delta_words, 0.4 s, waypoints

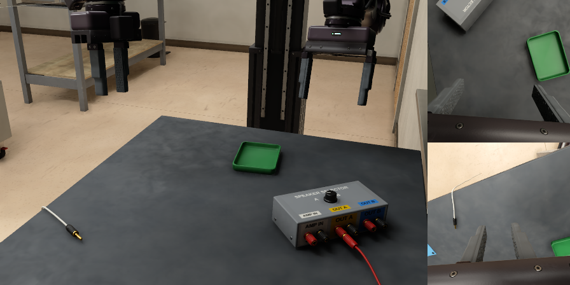R -170 242 758, 3 98 -19, 58 13 80, 36. L 216 276 814, -12 94 -32, -82 8 56, 100. Camera 1229, 0 41 91, 100 0 0

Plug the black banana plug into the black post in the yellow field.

R left 9 near 49 tipnear 8 ccw 41 tipleft 8 L right 9 up 15 near 66 tipnear 1 cw 9 tipright 2
